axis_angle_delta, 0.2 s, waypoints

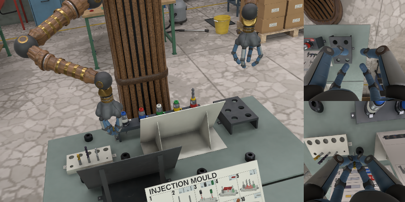R 569 -270 989, 1 0 -100, 77 64 1, 2, tips 0 -10 178, 10 0 179, 0 12 178, -11 0 179. L 397 520 1128, 1 0 -100, -71 71 0, 58, tips 0 39 179, 39 0 179, 0 -38 179, -39 0 178. Base. Camera 1788 -273 1884, -84 14 -53, 23 97 -10

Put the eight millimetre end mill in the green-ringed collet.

right position: -1.9 5.0 1.3; rotation: 0.18 0.96 0.19 0.4; gripper: 0.0; thumb: 0.0 1.4 -0.9; index: -2.1 0.0 -1.4; middle: 0.0 -2.1 -1.3; ring: 2.1 0.0 -1.4
left position: 0.0 0.0 0.0; gripper: 5.7; thumb: 0.0 0.0 -0.1; index: 0.0 0.0 0.0; middle: 0.0 0.0 0.0; ring: 0.1 0.0 0.0
base: 0.0 0.0 0.0
